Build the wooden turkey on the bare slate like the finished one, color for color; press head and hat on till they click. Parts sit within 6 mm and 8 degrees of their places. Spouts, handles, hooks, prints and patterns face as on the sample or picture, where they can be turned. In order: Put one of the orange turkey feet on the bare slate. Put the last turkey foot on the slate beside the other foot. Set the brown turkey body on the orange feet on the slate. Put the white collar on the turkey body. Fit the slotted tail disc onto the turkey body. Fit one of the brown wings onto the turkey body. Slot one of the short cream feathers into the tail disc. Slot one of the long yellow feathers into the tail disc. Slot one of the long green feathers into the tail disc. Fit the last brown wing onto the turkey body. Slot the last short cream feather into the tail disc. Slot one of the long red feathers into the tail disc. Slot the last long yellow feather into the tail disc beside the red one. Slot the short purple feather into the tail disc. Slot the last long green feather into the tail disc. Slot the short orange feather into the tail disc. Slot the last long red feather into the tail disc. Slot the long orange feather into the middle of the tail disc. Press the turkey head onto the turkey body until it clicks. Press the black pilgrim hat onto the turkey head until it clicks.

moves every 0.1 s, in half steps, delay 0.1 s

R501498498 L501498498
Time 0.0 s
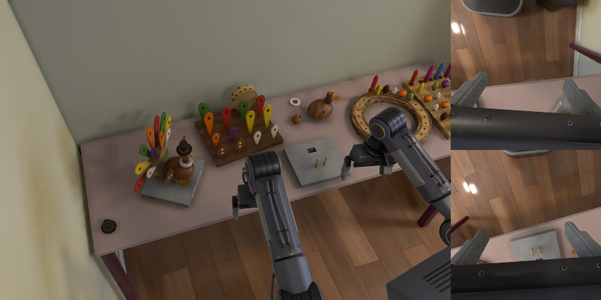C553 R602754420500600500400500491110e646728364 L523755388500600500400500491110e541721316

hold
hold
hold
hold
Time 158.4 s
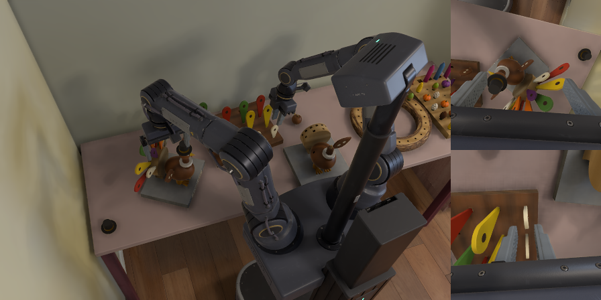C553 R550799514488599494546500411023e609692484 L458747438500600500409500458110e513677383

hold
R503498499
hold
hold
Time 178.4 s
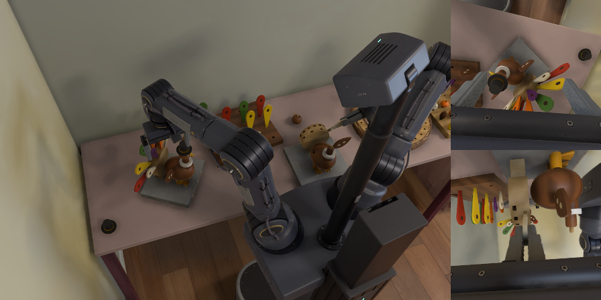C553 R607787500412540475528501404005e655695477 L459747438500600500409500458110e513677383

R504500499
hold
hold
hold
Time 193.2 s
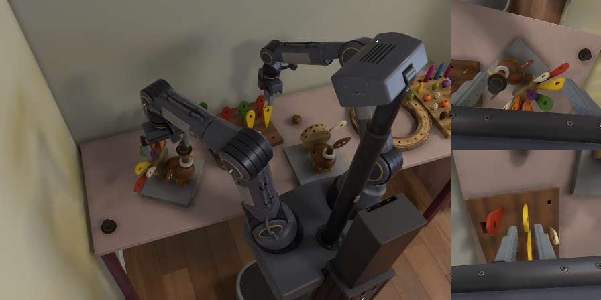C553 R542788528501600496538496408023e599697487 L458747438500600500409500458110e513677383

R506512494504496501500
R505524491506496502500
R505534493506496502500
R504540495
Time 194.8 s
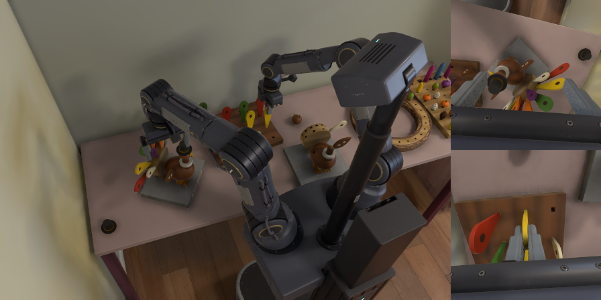C553 R543800527500600500541500409005e597699489 L458747438500600500409500458110e513677383

R503488499
R503474499
R504452499501500503500
R512436496498500506500
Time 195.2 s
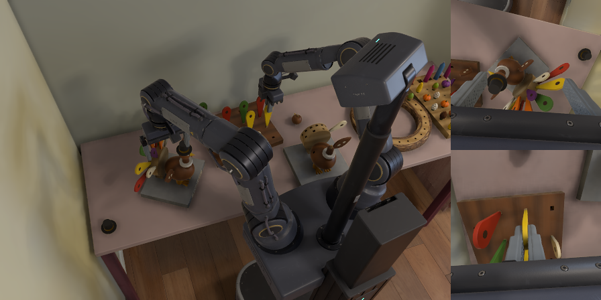C553 R543794527500600500541500409005e600697487 L458747438500600500409500458110e513677383

R535428491495502515500
R561428490492504523500
R579432487489504530500
R586444485488504534500
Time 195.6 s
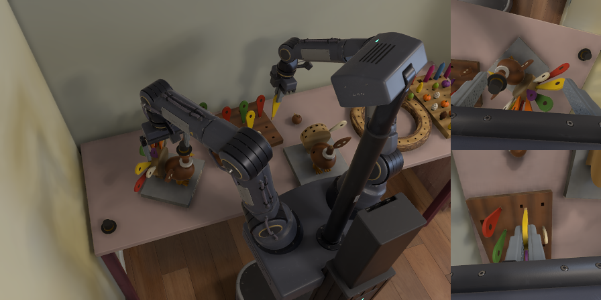C553 R555779524483599495539502408005e619689481 L458747438500600500409500458110e513677383

R592456486487504536500
R594468484487502536500
R596478485488502534500
R599484484486504533500
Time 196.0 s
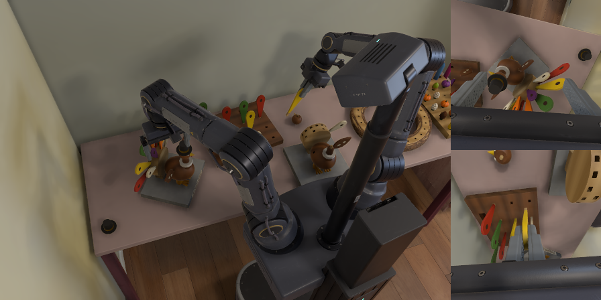C553 R575772521457590488536504407005e639685469 L458747438500600500409500458110e513677383

R601490483486504535500
R599496484488502534500
R601502484488502534500
R599506484486502533500
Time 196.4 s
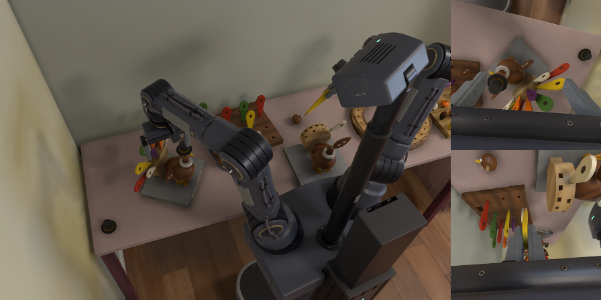C553 R598770518434573481532504405005e647685464 L458747438500600500409500458110e513677383

R596516485486502535500
R594526486486502535500e525534549
R587540486486502533500
R581550486486502533500
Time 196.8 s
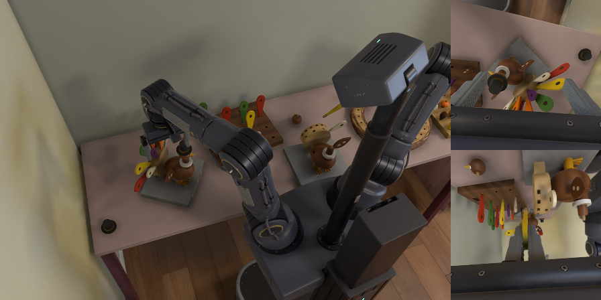C553 R618776515417551476529502404005e654692473 L458747438500600500409500458110e513677383

R567550485488502530500
R548546485491500525500
R516536484495500515500
R490526486497500508500
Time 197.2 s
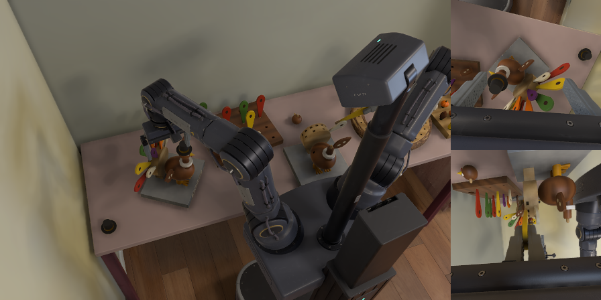C553 R629786512409533474528500404005e662705484 L459747438500600500409500458110e513677383

R477514488499500504500
R476508490
hold
R495500496
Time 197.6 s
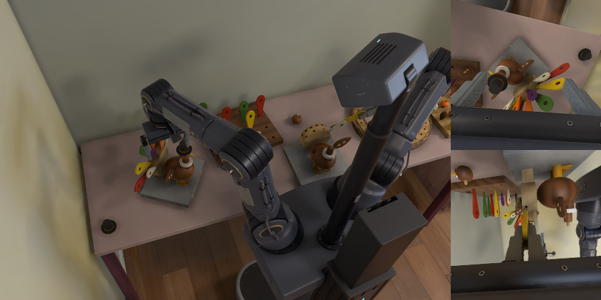C553 R625789510408531474528500404005e662706485 L458747438500600500409500458110e513677383

hold
hold
R501498498
hold
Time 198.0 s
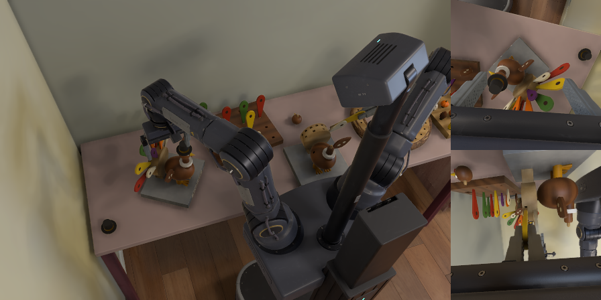C553 R624789510409531474528500404005e662706485 L458747438500600500409500458110e513677383

hold
R499498497
hold
hold
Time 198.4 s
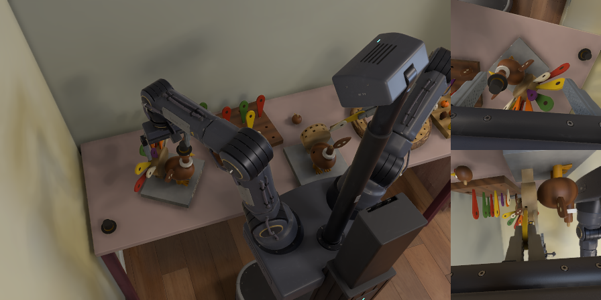C553 R624789511409531474528500404005e662706485 L458747438500600500409500458110e513677383

hold
hold
hold
hold
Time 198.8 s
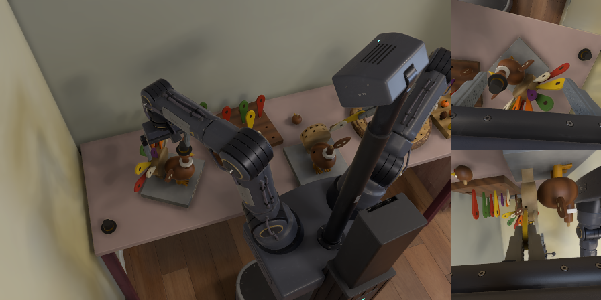C553 R624789511409531474528500404005e662706485 L458747438500600500409500458110e513677383

hold
hold
hold
hold
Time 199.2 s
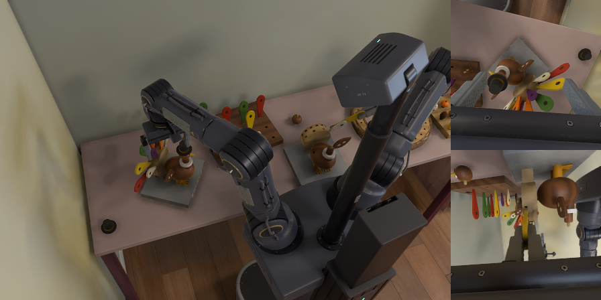C553 R624789511409531474528500404005e662706485 L458747438500600500409500458110e513677383

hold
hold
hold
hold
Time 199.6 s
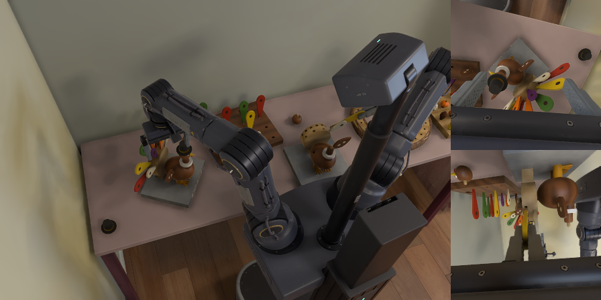C553 R624789511409531474528500404005e662706485 L458747438500600500409500458110e513677383

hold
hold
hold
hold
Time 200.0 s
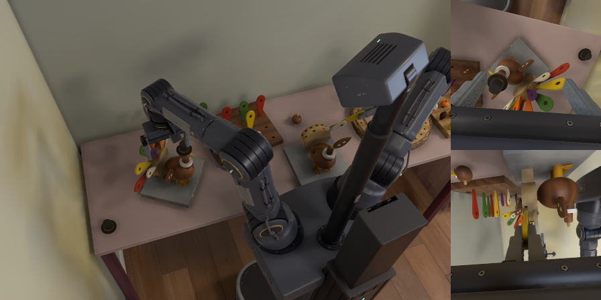C553 R624789511409531474528500404005e662706485 L458747438500600500409500458110e513677383

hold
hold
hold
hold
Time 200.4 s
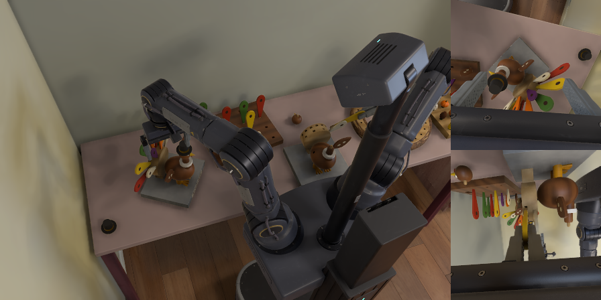C553 R624789511409531474528500404005e662706485 L458747438500600500409500458110e513677383

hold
R499498497
R495498496501500498500
R491500495501500496500
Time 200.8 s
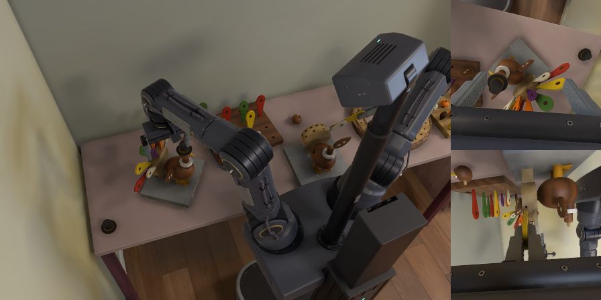C553 R624789510409531474528500404005e662706484 L459747438500600500409500458110e513677383

R489500494
R489500494
R489500494501500498500
R491498495
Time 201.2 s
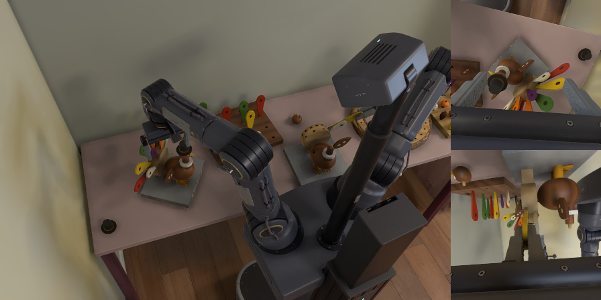C553 R622789510409533474528500404005e661704484 L459747438500600500409500458110e513677383

R491494495501500498500
R489494494501500496500
R489496494
R489500496
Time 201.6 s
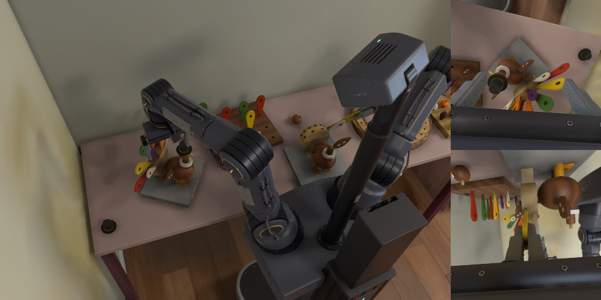C553 R620788509410534474527500404005e660703483 L459747438500600500409500458110e513677383

R487504495
R486506493
R486506493
R483508494
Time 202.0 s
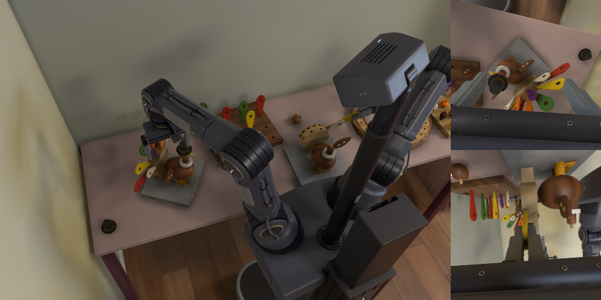C553 R619788509409533474527500404005e660703483 L459747438500600500409500458110e513677383

R481508493
R501498498501500498500
R504498499501500496500
hold
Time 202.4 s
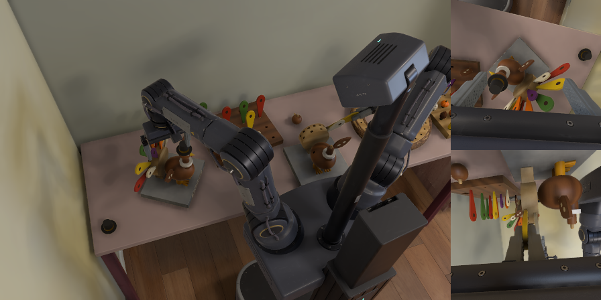C553 R618788509410534474527500404005e660703483 L458747438500600500409500458110e513677383

hold
hold
hold
hold
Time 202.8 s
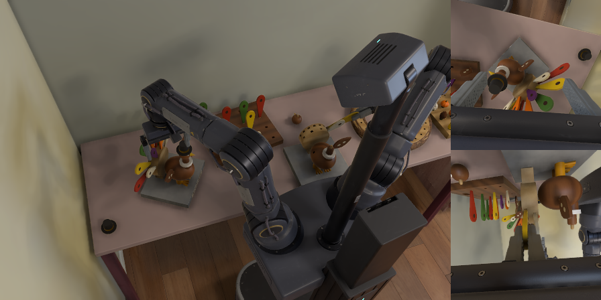C553 R618788509410534474527500404005e660703483 L458747438500600500409500458110e513677383

hold
hold
hold
hold
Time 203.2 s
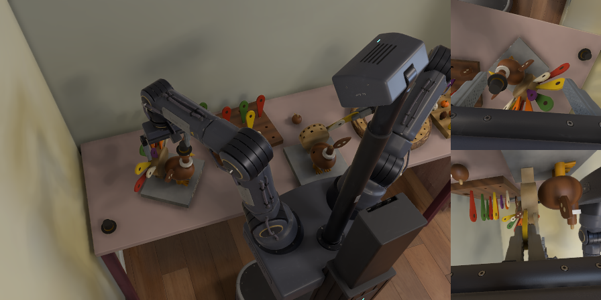C553 R618788509410534474527500404005e660703483 L458747438500600500409500458110e513677383

hold
R497500497501498498500
R493502495
R489502494
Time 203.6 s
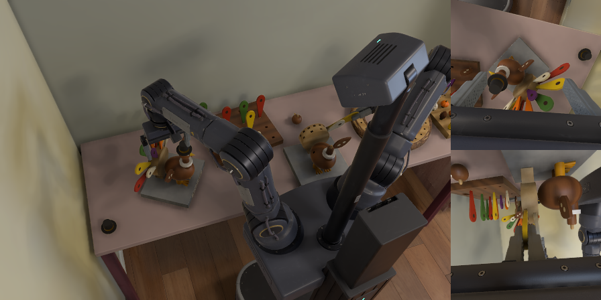C553 R618788509410534474528500404005e660703483 L459747438500600500409500458110e513677383

R486502493501500496500
R481504493
hold
R501500498501500498500
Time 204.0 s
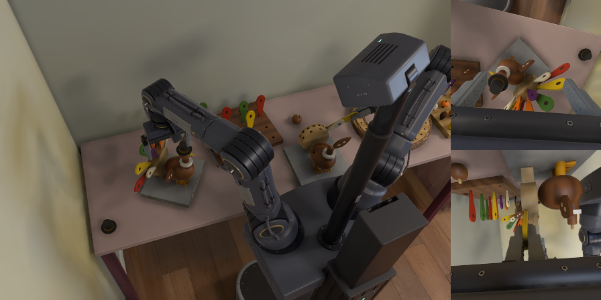C553 R617788509410534474528500404005e659702483 L459747438500600500409500458110e513677383

hold
hold
hold
hold
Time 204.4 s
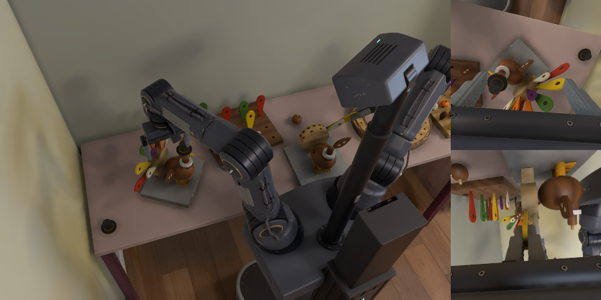C553 R617788509410535474528500404005e659702482 L458747438500600500409500458110e513677383

hold
hold
hold
hold
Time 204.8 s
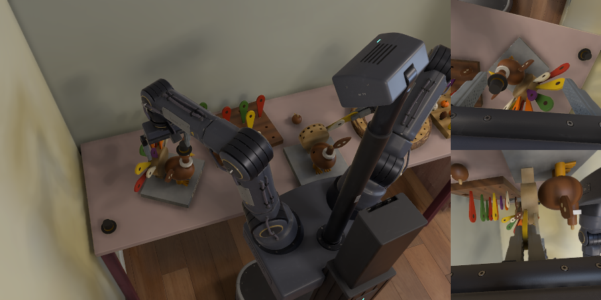C553 R617788509410535474528500404005e659702482 L458747438500600500409500458110e513677383

hold
hold
R499502497
R495504496
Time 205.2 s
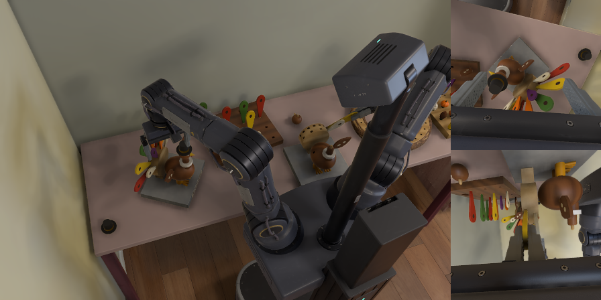C553 R618788509410535474528500404005e659702482 L459747438500600500409500458110e513677383

R491504495
R486504493
R481506493
R479506493
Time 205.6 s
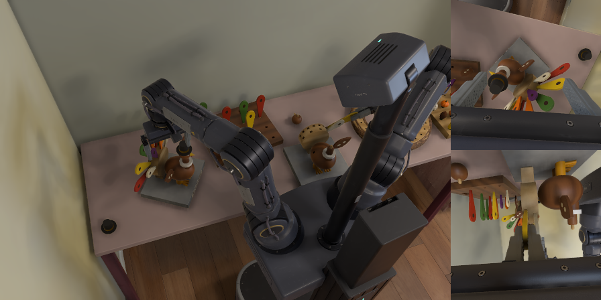C553 R617789508410534474528500404005e660702483 L459747438500600500409500458110e513677383

R477508492
R501500498501500498500
R506498500
hold
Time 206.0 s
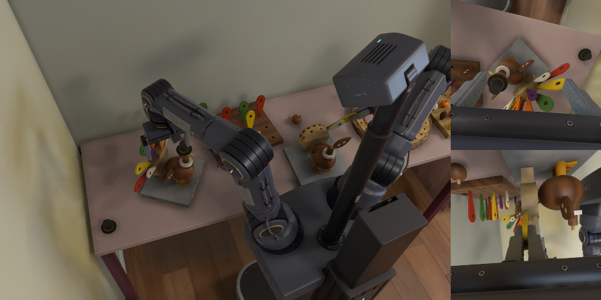C553 R617789508410535474528500404005e659702483 L458747438500600500409500458110e513677383

hold
hold
hold
hold
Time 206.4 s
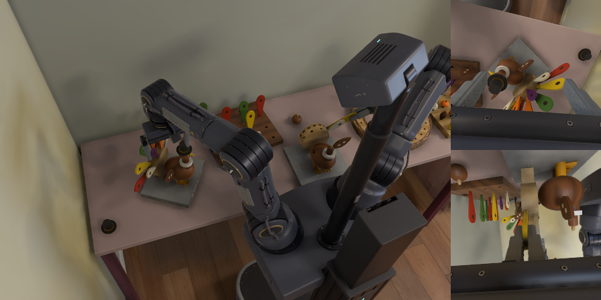C553 R616789508410535474528500404005e659702483 L458747438500600500409500458110e513677383

hold
hold
hold
hold
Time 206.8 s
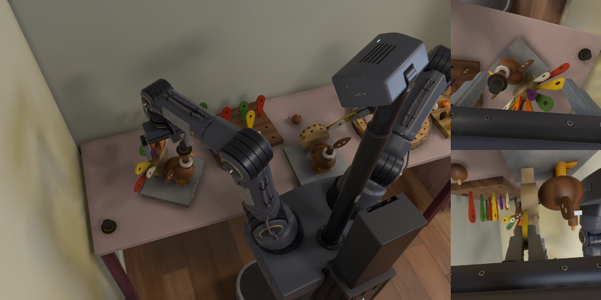C553 R616789508410535474528500404005e659702483 L458747438500600500409500458110e513677383

hold
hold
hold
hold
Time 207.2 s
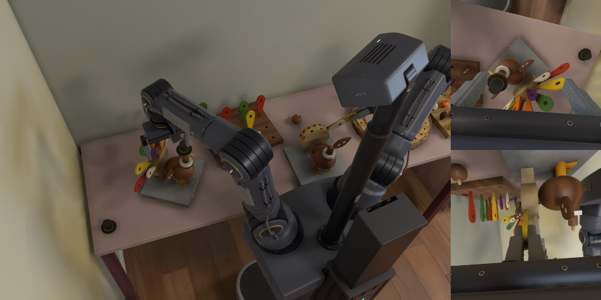C553 R616789508410535474528500404005e659702483 L458747438500600500409500458110e513677383

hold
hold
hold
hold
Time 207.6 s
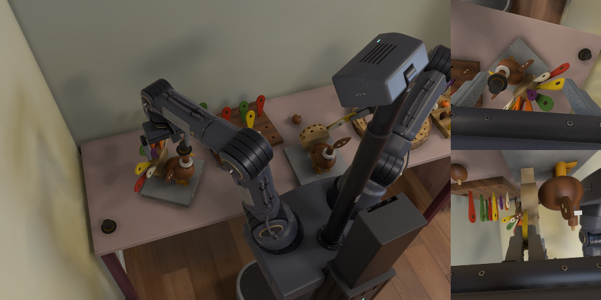C553 R616789508410535474528500404005e659702483 L458747438500600500409500458110e513677383

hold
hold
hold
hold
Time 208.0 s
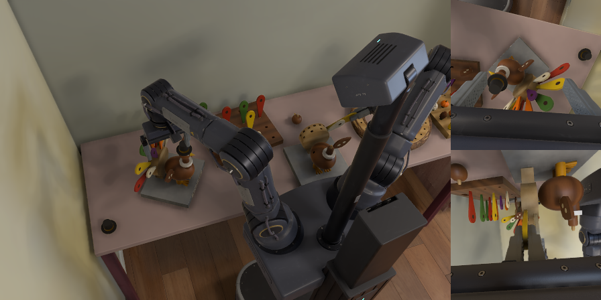C553 R616789508410535474528500404005e659702483 L458747438500600500409500458110e513677383

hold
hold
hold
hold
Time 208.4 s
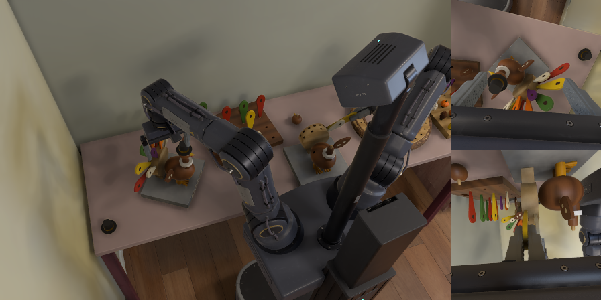C553 R616789508410535474528500404005e659702483 L458747438500600500409500458110e513677383

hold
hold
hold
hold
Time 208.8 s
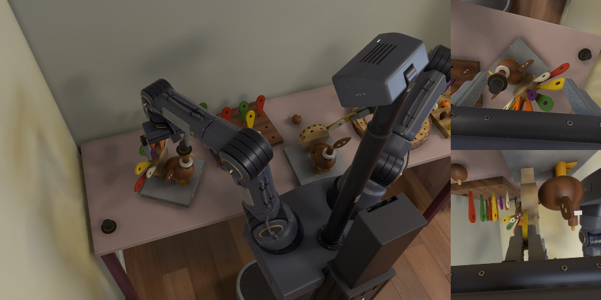C553 R616789508410535474528500404005e659702483 L458747438500600500409500458110e513677383

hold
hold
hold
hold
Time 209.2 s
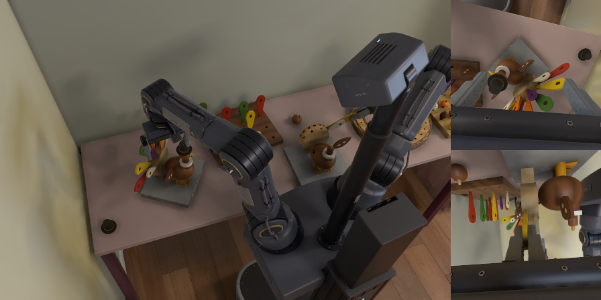C553 R616789508410535474528500404005e659702483 L458747438500600500409500458110e513677383

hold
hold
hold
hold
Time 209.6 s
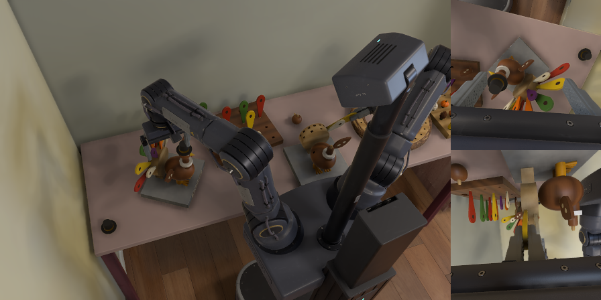C553 R616789508410535474528500404005e659702483 L458747438500600500409500458110e513677383

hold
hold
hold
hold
